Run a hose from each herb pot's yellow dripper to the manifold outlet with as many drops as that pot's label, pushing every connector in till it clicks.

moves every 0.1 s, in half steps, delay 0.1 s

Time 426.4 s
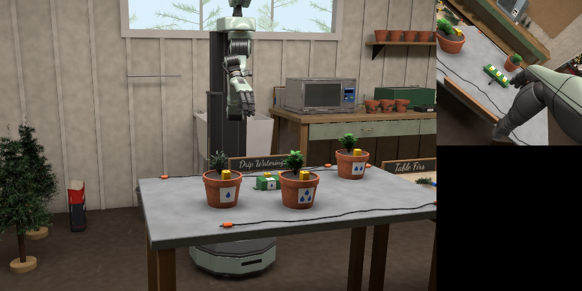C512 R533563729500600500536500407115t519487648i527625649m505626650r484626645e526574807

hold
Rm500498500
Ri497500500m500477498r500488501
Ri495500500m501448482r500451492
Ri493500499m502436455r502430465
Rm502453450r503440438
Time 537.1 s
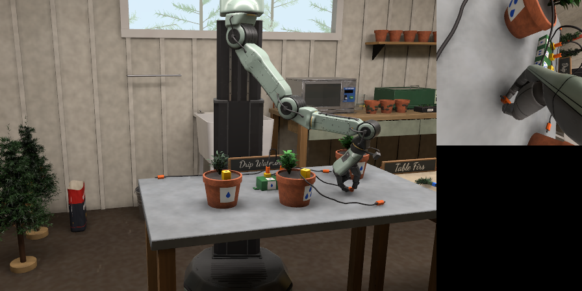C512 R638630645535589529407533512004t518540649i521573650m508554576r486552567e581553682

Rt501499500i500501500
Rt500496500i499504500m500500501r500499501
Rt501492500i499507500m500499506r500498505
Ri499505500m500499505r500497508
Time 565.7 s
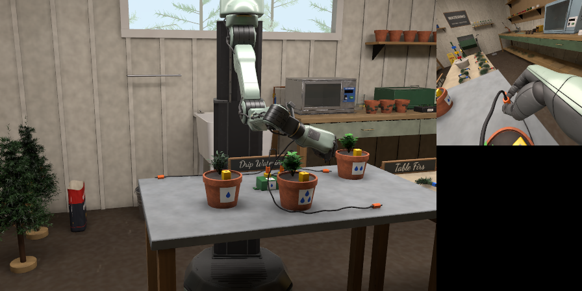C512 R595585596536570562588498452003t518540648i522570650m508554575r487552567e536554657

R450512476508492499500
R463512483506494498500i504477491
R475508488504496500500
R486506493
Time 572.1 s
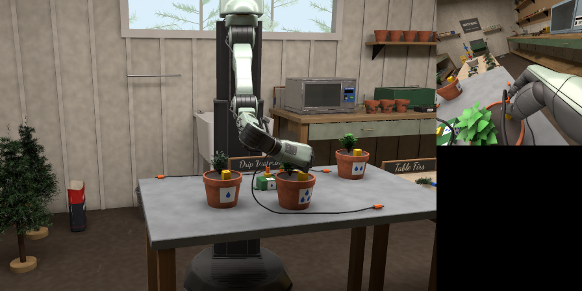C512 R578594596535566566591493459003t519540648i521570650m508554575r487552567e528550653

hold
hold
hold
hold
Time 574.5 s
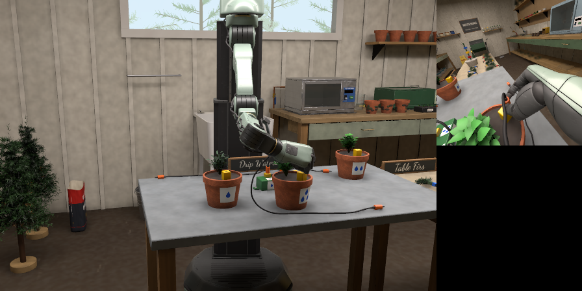C512 R578595596535567566591493459002t515540648i522571650m508554575r487552567e529550653

Rt506512496i501489496
R498496500t507516495i502485495
R498490500t507513497i502487496
R500482498t507515496i503485495
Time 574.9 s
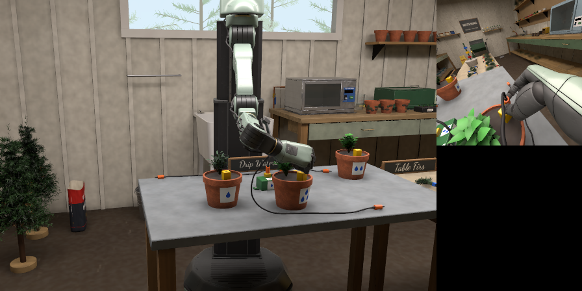C512 R578595596535567566591493459002t515541648i521571650m508554575r487552567e529550653

R502478496500498500500t506511497i502490497
R509478491500492500500t504511497
R515480485502484500500
R517486485502484500500t503512496i501489496
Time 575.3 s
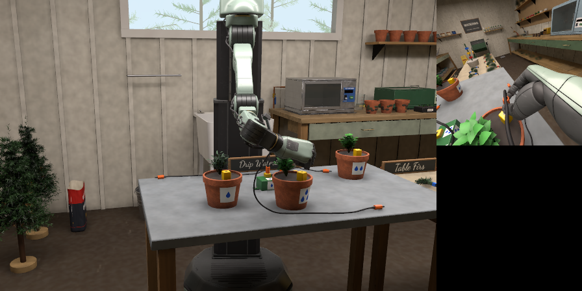C512 R579590595534567566592493461003t518540648i522571650m508554575r487552567e529548651

R513492489500488502500t503515495i501486495
R506496494500492502500t504518494i502483494
R502496498i502484495
Rt504511497i502490497
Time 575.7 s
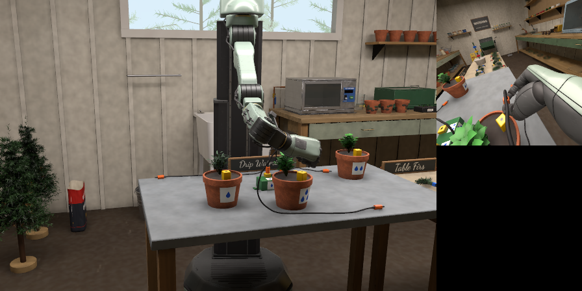C512 R581588593526566570595494470003t518540648i521571650m508554575r487552567e532537642

hold
hold
Rt503511497
R500500502498500500500t503514496i501487496m500500501
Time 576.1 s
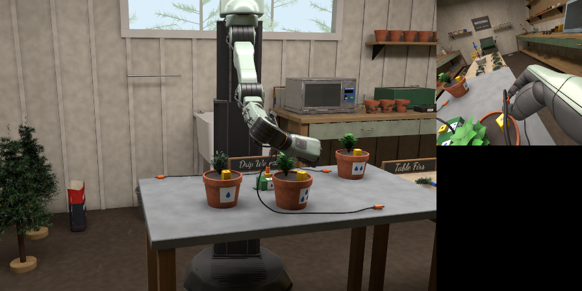C512 R581588593526566570595494470003t518540648i522571650m508554575r487552567e532537642

R497502508496496502500t504520494i503481493r500500501
R493504516494492504500t504521493
R488508525492486505500i503480492
R486512529490482505500
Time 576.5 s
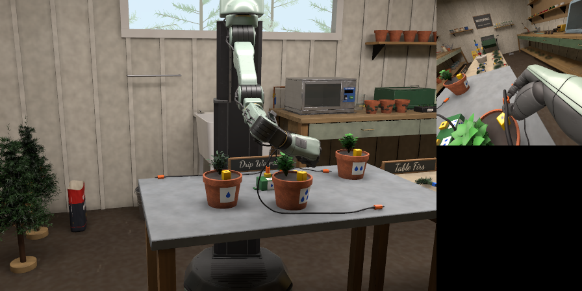C512 R580589594523569569596494473002t518541648i522571650m508554576r487552568e532539644

R490510521492486505500r500500499
R495508512
hold
R500502502500498500500m500500499
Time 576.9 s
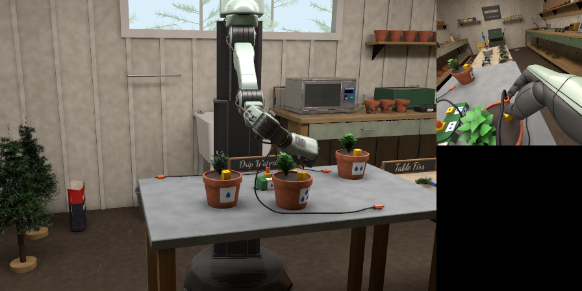C512 R578591599515573566598496482002t518540648i521571650m508554576r487552567e533544647

R500500500
hold
hold
R500506500
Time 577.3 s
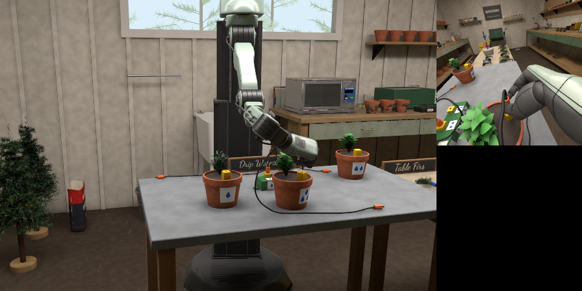C512 R578592599514573566599496483002t518540648i521571650m508554575r487552567e533544647

R498510500
R500512500
R500510500
R500510502
